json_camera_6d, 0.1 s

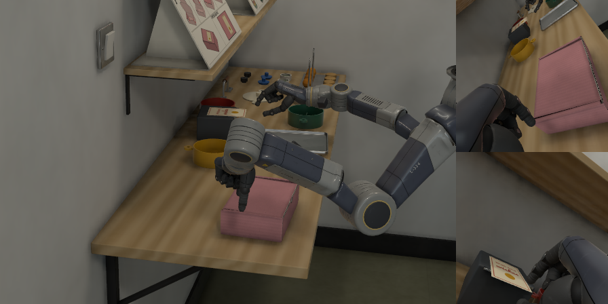R 105 -134 2296, -78 56 29, -60 -80 -6, 11, tips 15 28 124, 15 65 125, 6 43 74, -10 40 66, -21 39 60. L 27 97 1607, -4 85 52, 9 52 -85, 24, tips 15 -20 124, 15 -73 125, 7 -43 74, -10 -40 66, -22 -39 60. Base. Camera 799, 2 -93 -36
{"right": {"position": [0.105, -0.134, 2.296], "rotation": [-0.195, 0.222, -0.955, -0.600, -0.798, -0.063], "gripper": 0.011, "thumb": [0.015, 0.028, 0.124], "index": [0.015, 0.065, 0.125], "middle": [0.006, 0.043, 0.074], "ring": [-0.010, 0.040, 0.066], "little": [-0.021, 0.039, 0.060]}, "left": {"position": [0.027, 0.097, 1.607], "rotation": [0.995, -0.015, 0.100, 0.093, 0.520, -0.849], "gripper": 0.024, "thumb": [0.015, -0.020, 0.124], "index": [0.015, -0.073, 0.125], "middle": [0.007, -0.043, 0.074], "ring": [-0.010, -0.040, 0.066], "little": [-0.022, -0.039, 0.060]}, "base": [0.000, 0.000, 0.000]}

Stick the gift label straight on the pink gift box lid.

{"right": {"position": [0.092, -0.122, 2.300], "rotation": [-0.198, 0.228, -0.953, -0.600, -0.797, -0.066], "gripper": 0.011, "thumb": [0.015, 0.028, 0.124], "index": [0.015, 0.065, 0.126], "middle": [0.006, 0.044, 0.074], "ring": [-0.010, 0.040, 0.066], "little": [-0.021, 0.039, 0.059]}, "left": {"position": [0.027, 0.097, 1.607], "rotation": [0.995, -0.016, 0.100, 0.094, 0.521, -0.849], "gripper": 0.024, "thumb": [0.015, -0.019, 0.124], "index": [0.015, -0.074, 0.125], "middle": [0.007, -0.043, 0.074], "ring": [-0.010, -0.040, 0.066], "little": [-0.021, -0.039, 0.059]}, "base": [0.000, 0.000, 0.000]}
